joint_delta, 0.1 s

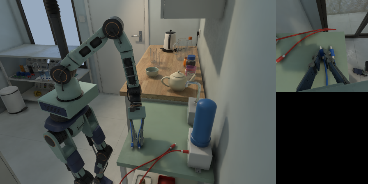R joints -23 48 1 124 94 -44 -12, 463 -22 26, 32 -61 -73, -88 -47 1, 14. Torso joints 432. Camera 752 -616 716, -37 78 -50, 91 41 -4

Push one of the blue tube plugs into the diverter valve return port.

R500490501505502499494486
